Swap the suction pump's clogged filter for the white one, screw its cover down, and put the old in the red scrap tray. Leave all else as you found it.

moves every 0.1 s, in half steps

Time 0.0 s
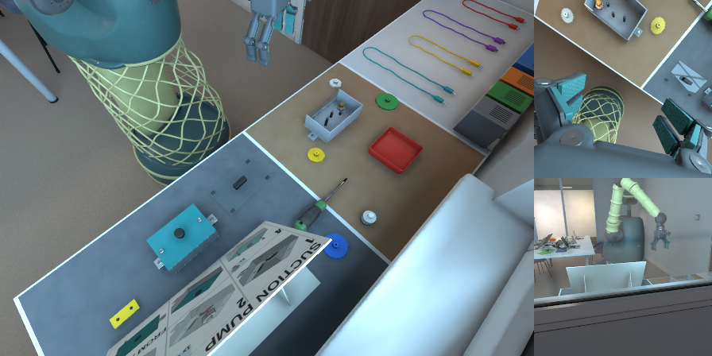C562 R504600387500600500452500412112e413464397

hold
B500500494
B500500479
B500500464
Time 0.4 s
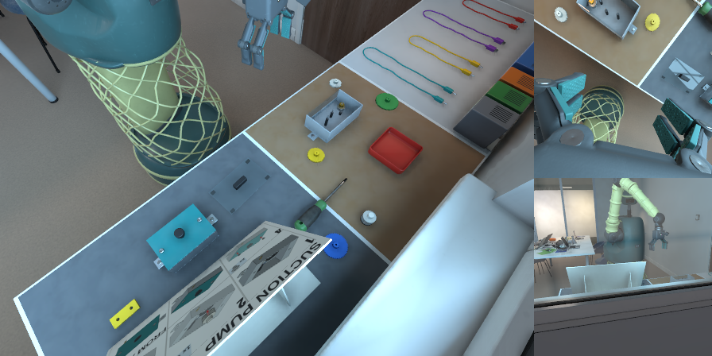C562 R500600382500600500448500415112e411464396

R497500497 B500500456
B500500460
B500500475
hold
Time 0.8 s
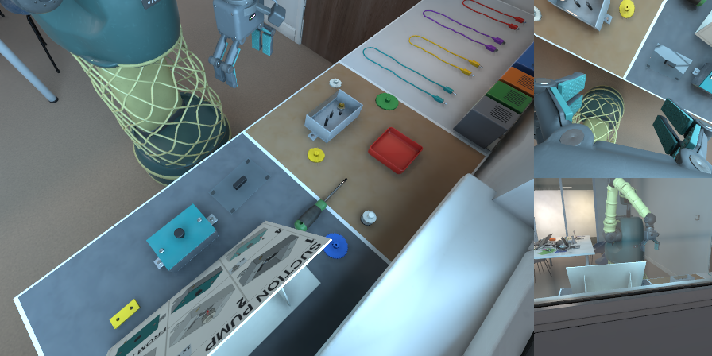C562 R489600370500600500440500420112e401464393

R503500503
hold
hold
hold
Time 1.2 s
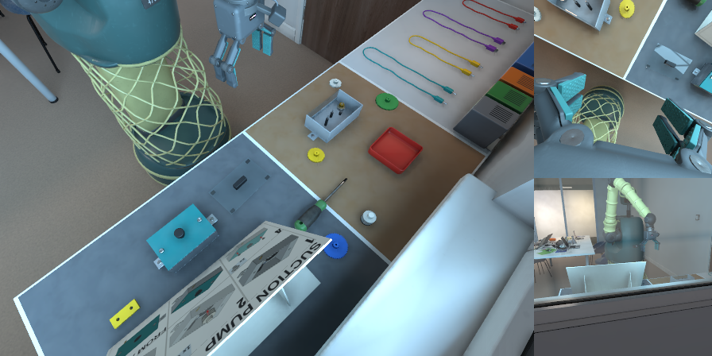C562 R489600370500600500440500420112e401464393

R504504493500506500460
R510508486500512500460
R519516472500522500460
R527522458500532500466
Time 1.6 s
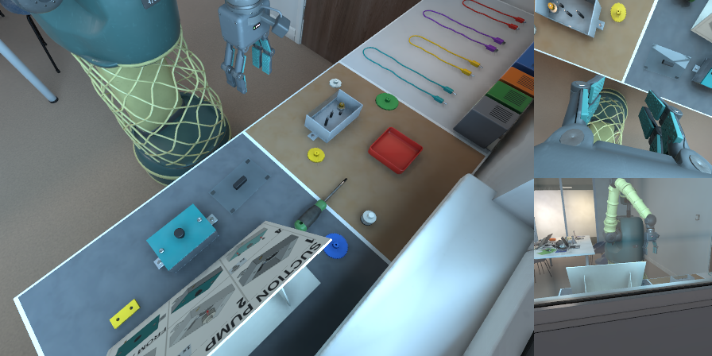C562 R492603366500600500431500428065e405466393

R536532442500544500500
R543538429500554500500
R548542420498560499500
R551544419498562499500
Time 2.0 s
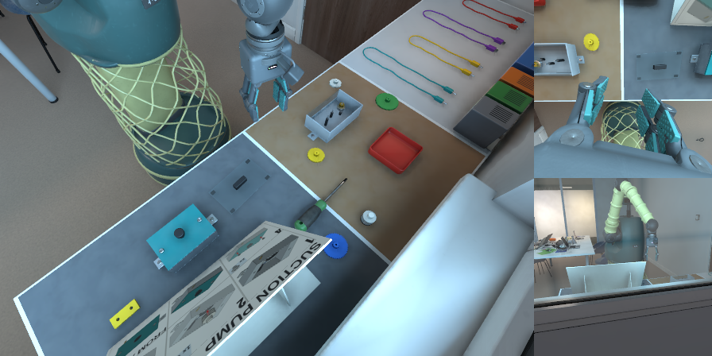C562 R502611350500600501408500462058e419473391

R551544419498564499500
R551544417498564499500
R551544417498562499500
R550544421499562498500e565564475
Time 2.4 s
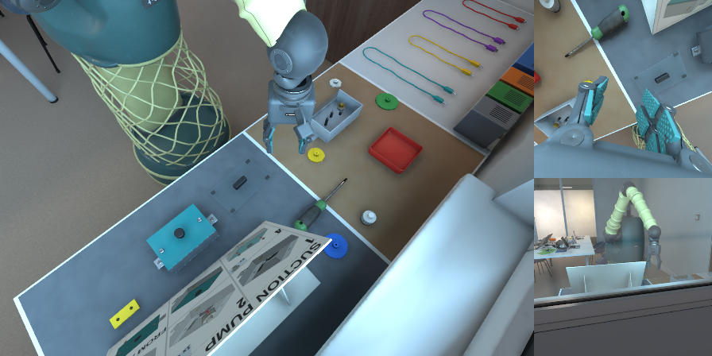C562 R513620332499600501400499509058e436486388

R551544419499562498500
R549546418498562499500
R548548422498560499500
R546548428498556499500
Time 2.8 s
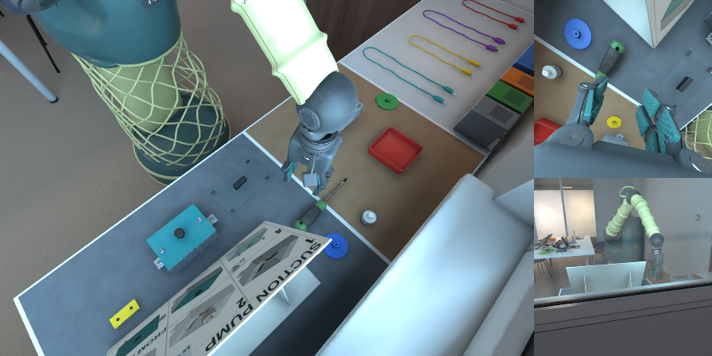C562 R523630315499600501414499552058e450502382

R536548440499546498500
R526550453499536498500
R517544471498524499500
R511536484498512499500
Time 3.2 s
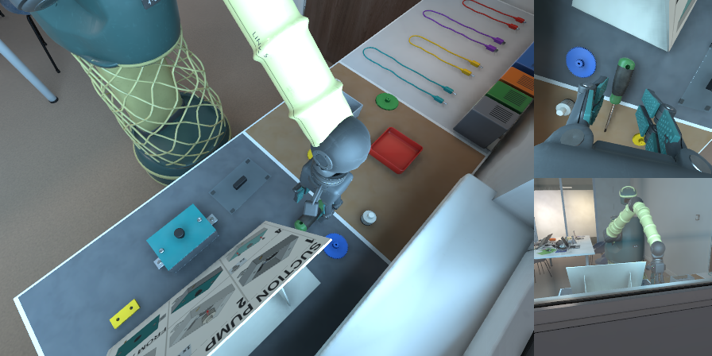C562 R528641306499600501429499570058e458516377

R506524495
R501516498499502498500
hold
hold
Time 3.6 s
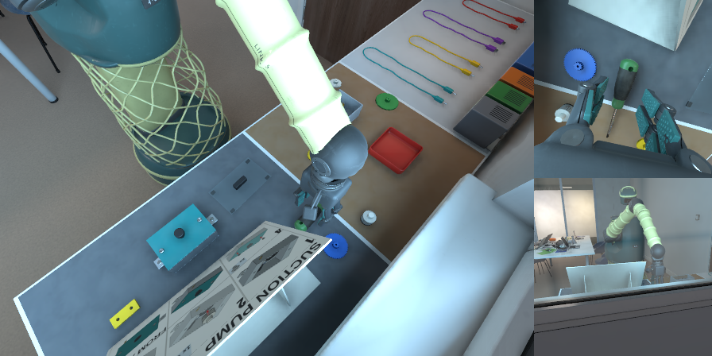C562 R529644305500600500430500571058e459518376

hold
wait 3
R497506497
R493512494500498500500
R492526491
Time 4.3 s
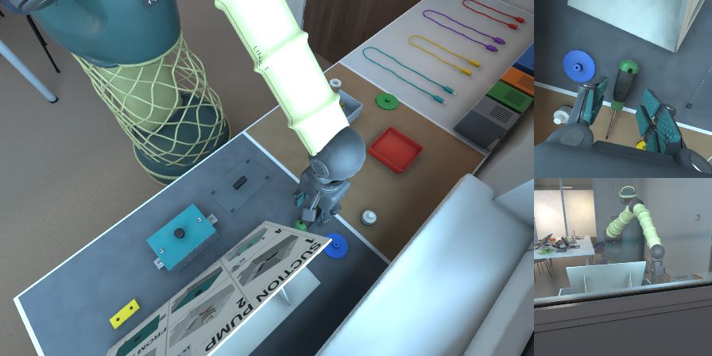C562 R528645305500600500429500571058e459519376

R495538490500498500500
R496544493
R497540497
R498526501
